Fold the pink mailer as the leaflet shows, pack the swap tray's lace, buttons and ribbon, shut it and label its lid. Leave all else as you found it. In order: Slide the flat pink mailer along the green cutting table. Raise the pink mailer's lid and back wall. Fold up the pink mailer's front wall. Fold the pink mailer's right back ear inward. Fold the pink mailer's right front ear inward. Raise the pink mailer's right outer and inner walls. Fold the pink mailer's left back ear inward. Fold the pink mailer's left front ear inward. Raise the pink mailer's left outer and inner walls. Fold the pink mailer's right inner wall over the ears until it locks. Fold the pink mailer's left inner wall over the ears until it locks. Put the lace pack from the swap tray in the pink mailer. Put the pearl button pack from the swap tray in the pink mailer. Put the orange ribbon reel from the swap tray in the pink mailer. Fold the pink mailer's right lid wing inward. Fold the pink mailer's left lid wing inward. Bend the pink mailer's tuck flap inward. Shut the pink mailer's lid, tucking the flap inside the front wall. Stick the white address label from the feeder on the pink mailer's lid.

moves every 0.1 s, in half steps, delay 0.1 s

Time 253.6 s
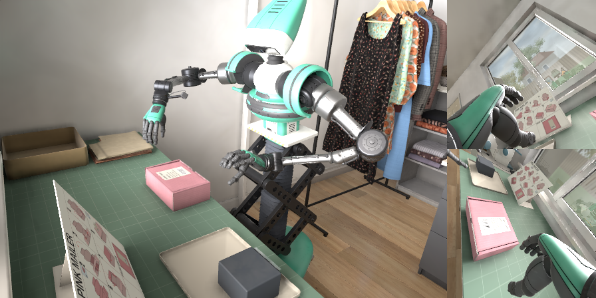C522 R437626581500600498476499403070t514504625i521590625m504589625r487590621l472592608e462584687 L510626503430542442533591526070t515496625i521411625m504411626r488410622l473409609e629601513

hold
hold
hold
hold
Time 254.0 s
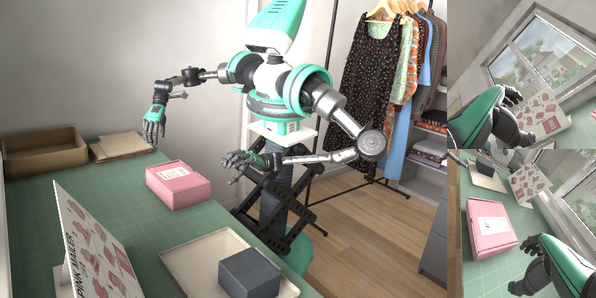C522 R437626581500600499476499403070t514505625i521590625m504589625r487590621l472592608e462584687 L510626503430542442533591526070t515496625i521411625m504411626r488410622l473409609e629601513

hold
hold
hold
hold
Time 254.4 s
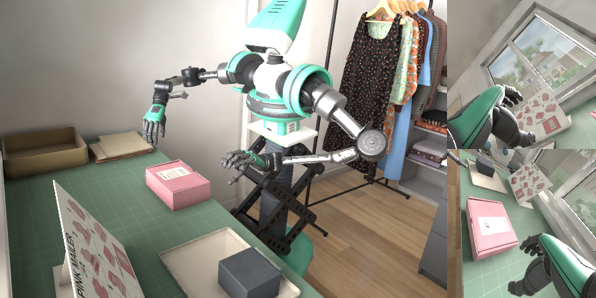C522 R437626581500600498476499403070t514505625i521590625m504589625r487590621l472592608e462584687 L510626503430542442533591526070t515496625i521411625m504411626r488410622l473409609e629601513

done
